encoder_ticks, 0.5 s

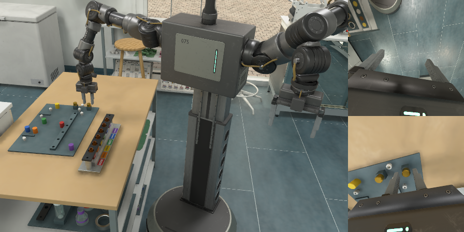R joints 64 107 -131 97 -24 1 56, 68 -681 60, 0 0 -100, -37 93 0, 35. L joints -21 137 25 110 -69 39 137, 435 437 481, 0 0 -100, 0 100 0, 110. Torso joints 854. Base. Camera 1307 474 990, -77 -37 -52, -46 89 4
2778,3261,556,3155,1777,2054,2686,35,1812,3603,2337,3303,1261,2487,3605,110,854,0,0,2048

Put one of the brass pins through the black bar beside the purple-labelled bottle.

2786,3236,515,3139,1811,2056,2698,35,1812,3603,2337,3302,1261,2487,3605,110,854,0,0,2048
